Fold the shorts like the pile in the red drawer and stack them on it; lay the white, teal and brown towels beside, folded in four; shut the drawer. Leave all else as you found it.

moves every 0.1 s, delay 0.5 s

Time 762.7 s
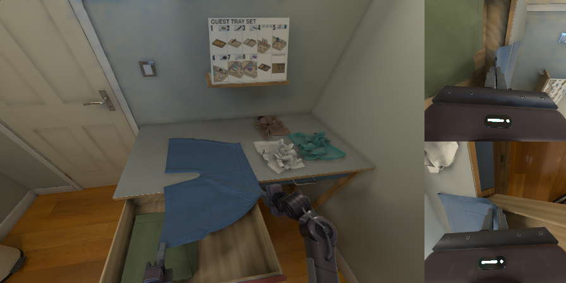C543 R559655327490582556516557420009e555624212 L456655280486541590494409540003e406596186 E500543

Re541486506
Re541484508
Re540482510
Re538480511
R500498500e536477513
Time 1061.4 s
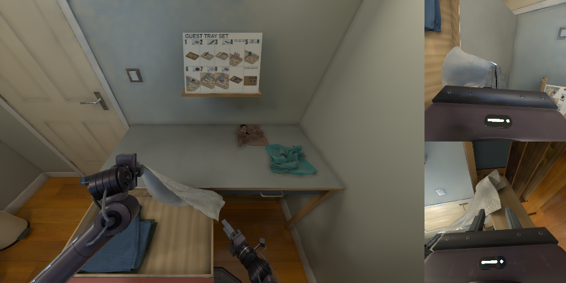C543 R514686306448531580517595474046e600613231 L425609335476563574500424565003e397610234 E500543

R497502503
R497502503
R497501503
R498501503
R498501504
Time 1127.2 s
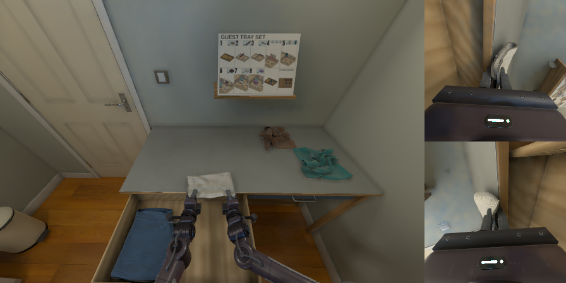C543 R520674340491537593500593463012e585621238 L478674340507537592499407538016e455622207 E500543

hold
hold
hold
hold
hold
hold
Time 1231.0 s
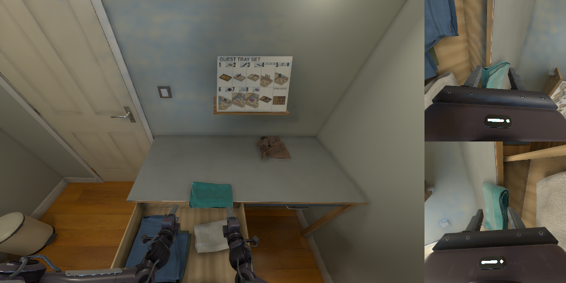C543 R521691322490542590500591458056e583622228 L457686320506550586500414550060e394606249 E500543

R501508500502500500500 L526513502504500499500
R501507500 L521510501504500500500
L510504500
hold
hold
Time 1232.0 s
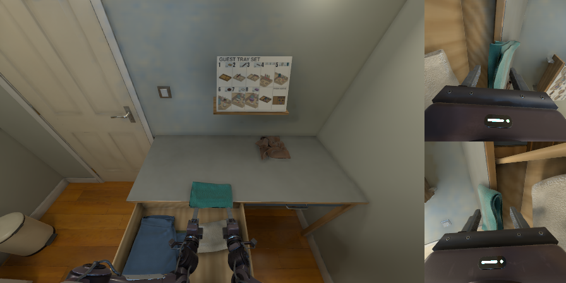C543 R521698322491537592500593462067e575624229 L479698322506537593500407537066e422622249 E500543

hold
hold
R500503505 L499506505500501500500
R500507511 L499512511
R500507514501501499500 L499513513
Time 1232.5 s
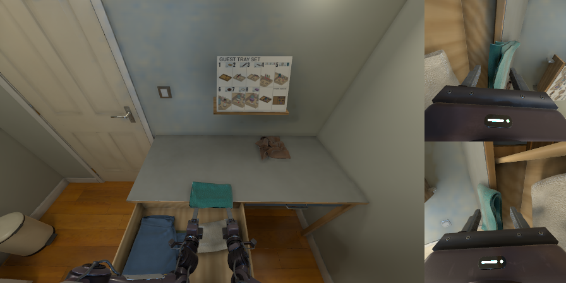C543 R520698322491538592500593462067e575624229 L479698322506537593500407537066e422622249 E500543

R500506514 L499512513
R500503513 L499507513
R500500512 L500501512
R500498512 L501498512
R500498512 L501498513
R500498513 L500498514
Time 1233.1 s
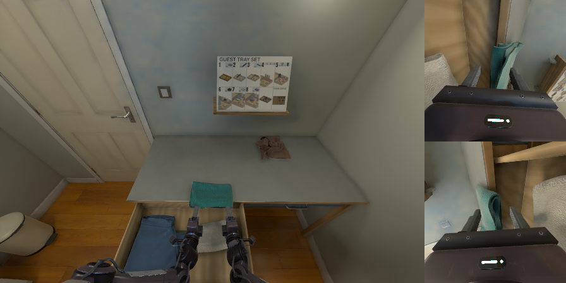C543 R520701327492537593500593463067e572625232 L479703326507537593500407537066e425622250 E500543

R500498512500500500495 L500498513500500500495
R501496508 L500495508
R500495505500500500491 L500490504500500500491e492495508
R500494503 L500488503
R500494503 L500489503
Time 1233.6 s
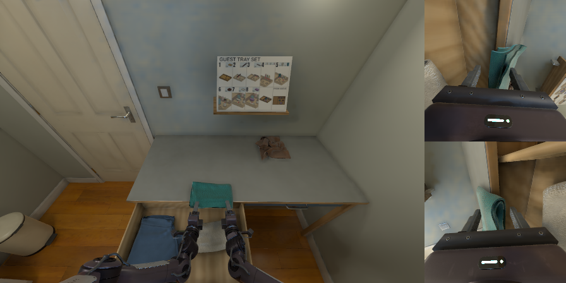C543 R520702334492537593500593463067e569626236 L479704334507537593500407537066e428622253 E500543

L500493502
hold
hold
hold
hold
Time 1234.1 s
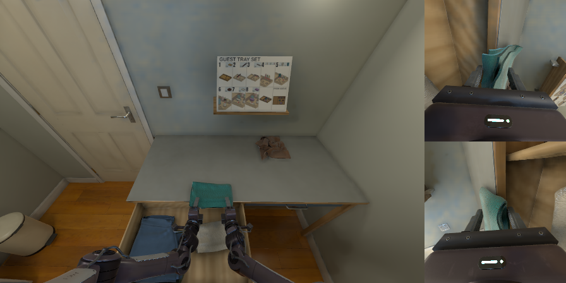C543 R520700339492537593500593463058e570626238 L479701339507537592500407537057e426621256 E500543

hold
L499500499
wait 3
R500499500500500500460 L500500499500500500460
R500499500500500500460 L500499500500500500460
R500499499500500500460 L500499500500500500460
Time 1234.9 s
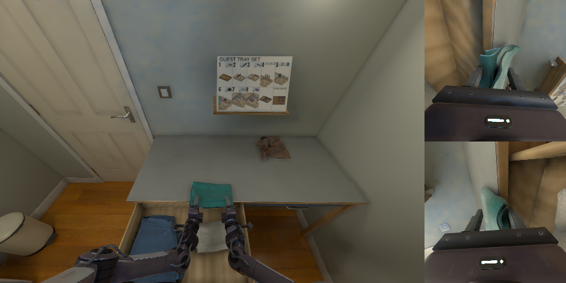C543 R520699339492537593500593463058e570626238 L479699339507537593500407537057e425620257 E500543

R500499499500500500460
R501499499500500500490
R501499499500500500490 L500499499500500500460
R500499500500500500492 L500499499500500500490
R500500500500500500492 L500500499500500500492
R500500500501500500493 L500500498500500500494
R500499499501500501493 L500500498500500500494
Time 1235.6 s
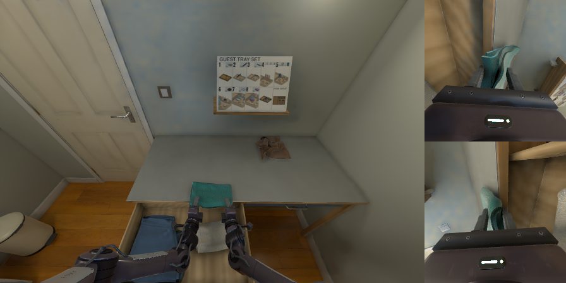C543 R520699339492537592500593463024e570626238 L478700340507537592500407537043e425620257 E500543

R501499499500500500494 L500500499500500500493
R501500500500500500494 L500500499499500500494
R501500500500500500494 L500500499499500500494
R501499500 L500500499500500500494
hold
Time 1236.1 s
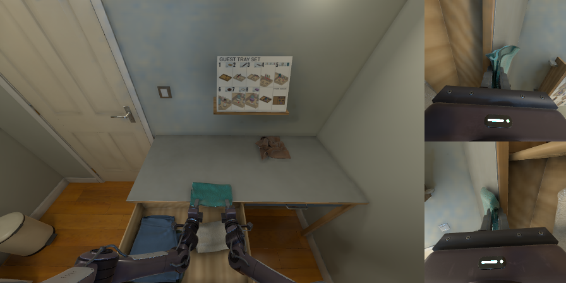C543 R520699339492537593501593463012e570626238 L478699340507537593500407537014e425620257 E500543

hold
hold
hold
hold
R501494497500501500500 L500494496499500500500
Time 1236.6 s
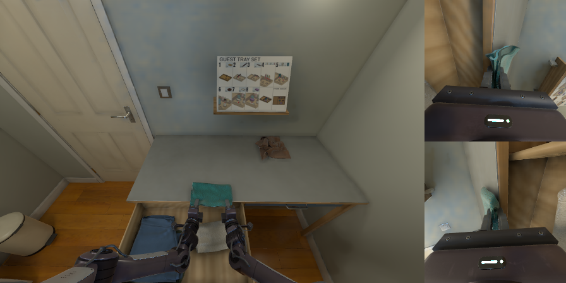C543 R520699339491537593500593463012e571625238 L479699340507537593500407537013e425620257 E500543

R502488494 L501488493
R501486492500501500500 L501485492
R501486492 L501484492
R501486492500501500500 L500485492
R502486492 L501485491
R503487488499501499500 L503487487498499500500
R504488483497500499500 L503488482497498500500
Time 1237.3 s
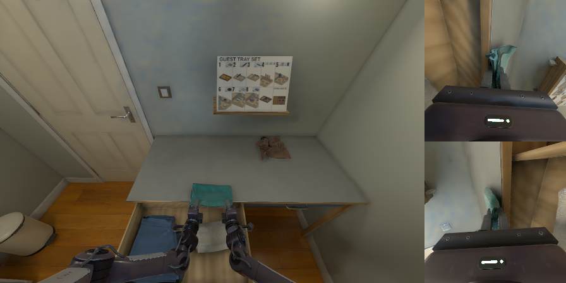C543 R521696338492537592500593462011e573625237 L479696338507538592500407538013e422620256 E500543

R505488481497499500500 L504487479497498500500
R505489480497500500500 L504488478497498500500
R505489480497500500500 L504489479497498500500e497499497
R505489481497500500500 L504488480497498500500e498500498
R504488482497499500500 L504488480497498501500
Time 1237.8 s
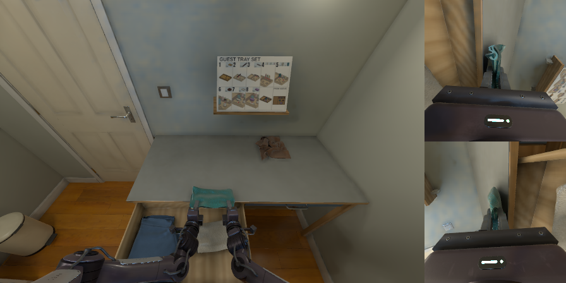C543 R522689332494539592500592461011e578624232 L480689332507540592500408540013e417618255 E500543

R504491483497499499500 L504491481496498501500e500503489
R504502492496500499500 L504502490496498500500e503504487
R503514502496500499500 L502514500496498500500e507505492
R501519508496499500500 L501520505496498500500e508504499
R501521509496499500500 L501521506496498500500
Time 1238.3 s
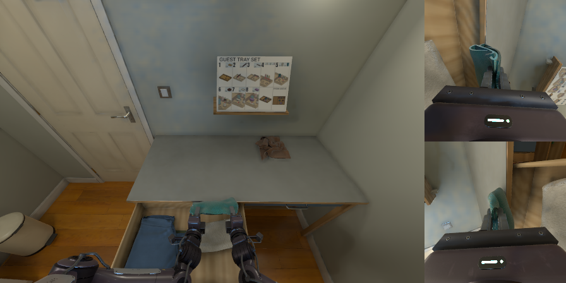C543 R524682322492545589501589455011e587620226 L482682321503545589499411545013e414618253 E500543

R502521508496499499500 L502520505496498500500
R502520507495499499500 L501519503495498500500
R502519506495499499500 L501519503495498499500
R502518506496499499500 L501519503496498499500
R501511503497499500500 L501511502497498500500
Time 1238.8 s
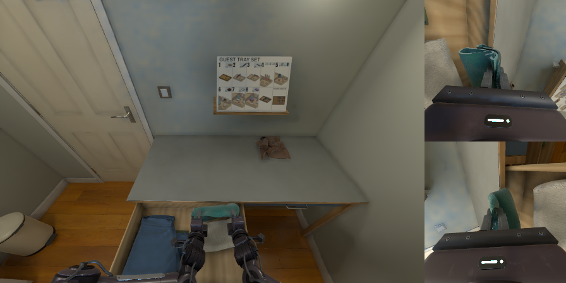C543 R525687321491551586502586449011e589619226 L484687319500551586498414551013e417620249 E500543

hold
hold
R500499499
hold
hold
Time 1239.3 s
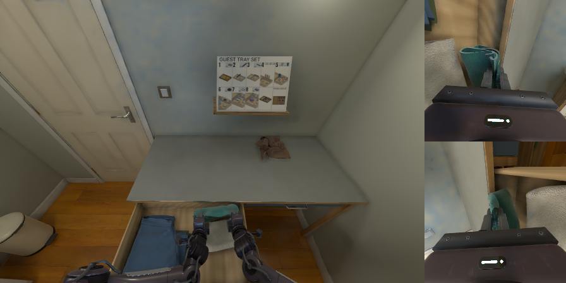C543 R526698325490557582504582443011e586621230 L485698322497557582495418557013e422622249 E500543

hold
hold
hold
hold
hold
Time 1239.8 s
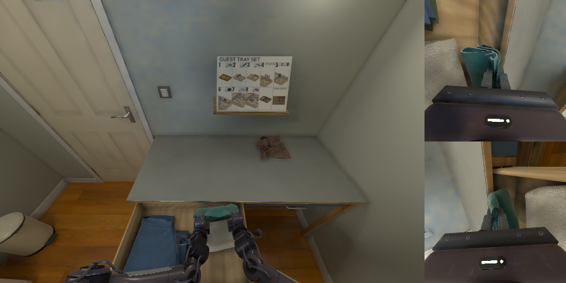C543 R526698325490557581504582443011e586621231 L485698322496557582495418557013e423622249 E500543

hold
hold
hold
hold
hold
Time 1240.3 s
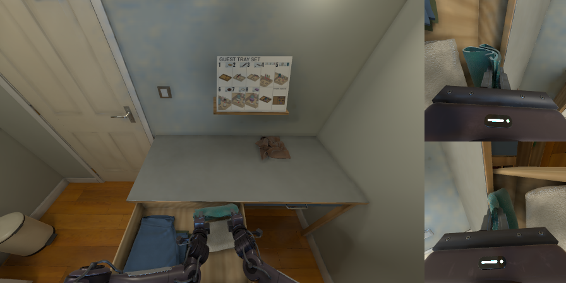C543 R526698325490557581504582443011e586621230 L485698322496557582495418557013e423622249 E500543

hold
hold
hold
hold
hold
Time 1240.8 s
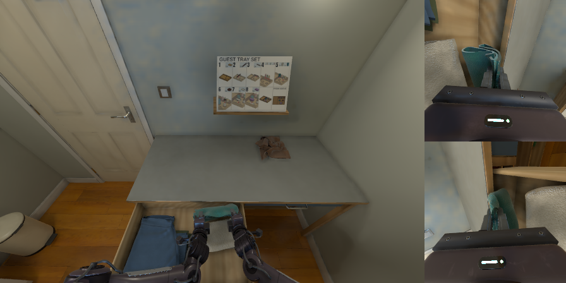C543 R526698325490557581504582443011e586621230 L485698322496557582495418557013e423622249 E500543

hold
hold
hold
hold
hold
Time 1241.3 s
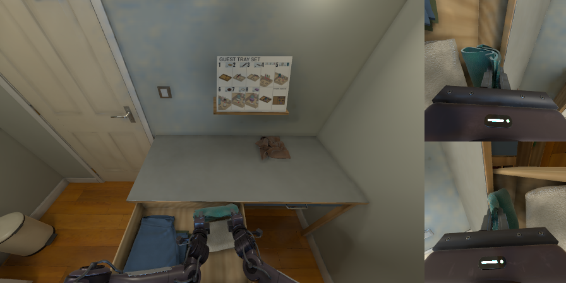C543 R526698325490557581504582443011e586621230 L485698322496557582495418557013e423622249 E500543

hold
hold
R500506502503500500500 L500506502502500500500
R500512504506500500500 L500513504505500500500
R500514505507500500500 L500515504507500500500
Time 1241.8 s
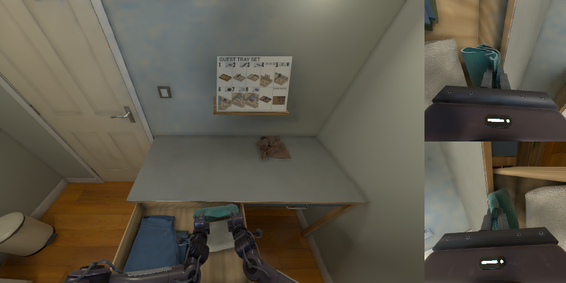C543 R526698325490557581504582443011e586621230 L485698322496557582495418557013e423622249 E500543

R500513504506499500500 L500514504506500500500
R500512500 L500512500503500500500
R500511496501500499500 L500510496
R500510495 L499510495
R500509495 L500510495499500500500
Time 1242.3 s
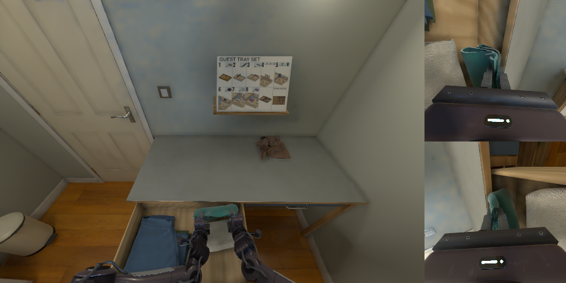C543 R526702327489552585504585448011e584622231 L485702323496553585495415553013e426623248 E500543

R500509496499500500500 L500509495
R500509495498500500500 L499509495499499500500
R501508492497500499500 L500508491497499499500
R501507487495500499500 L500507487495500499500
R500507485494500499500 L500507485493500499500
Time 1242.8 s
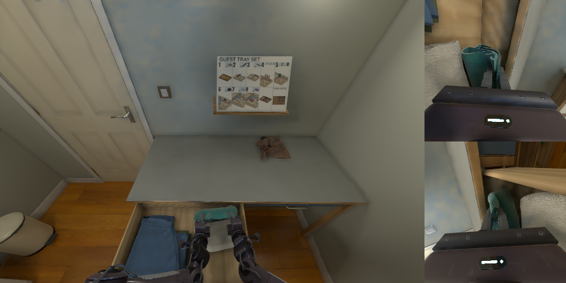C543 R526709326489549587505587451011e578624232 L485709323496550587496413549013e433625247 E500543

R501507484493500499500 L500507485493500499500
R501507485493500499500 L500507485493500500500e492499500
R501507486493500499500e507498499 L500507485493500500500
R501508486491500499500e507498500 L500507486491500499500
R501508486490500499500e506498499 L500508485490500499500
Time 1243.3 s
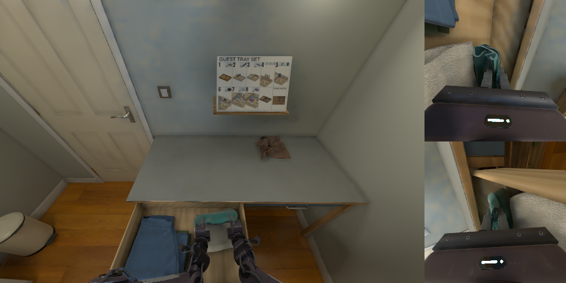C543 R527714322489554583505584446011e577624232 L485714318497555584495416555013e435625245 E500543

R500508485490501499500e505498498 L500508486490500499500
R501508485490501499500 L500508485490500499500
R501508485490500499500 L500508485490500499500
R501508486490500499500 L501508485489500499500
R500508487490500499500 L500508487490500499500
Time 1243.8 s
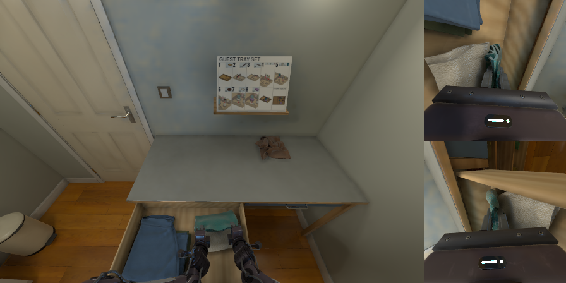C543 R527718314490566575506575434011e580623230 L485718310497566575494425566013e430625244 E500543

R500507488491500499500 L500507489492500499500
R501507489492500499500 L500507489492500500500
R501506490492500499500 L500506489492500500500
R500507489492500500500 L500506489492500499500
R500507490493500500500 L500506489492500499500
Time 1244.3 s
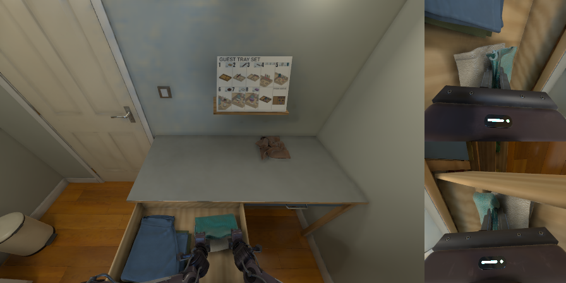C543 R528723307492578561507562422011e583622229 L486723303499579561493439579012e426624242 E500543

R500504493495500499500 L500504493
L500501497497500500500
hold
L499500499
hold
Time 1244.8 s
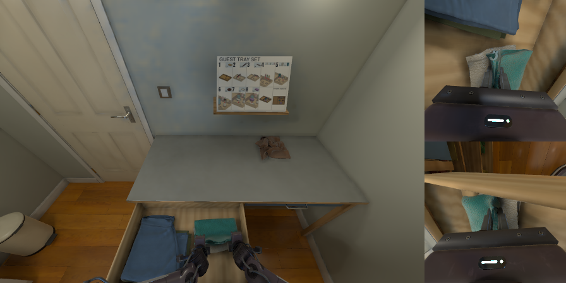C543 R528727301492587549508550414011e583622228 L486727297500587550493450586012e424624240 E500543

hold
hold
hold
hold
hold
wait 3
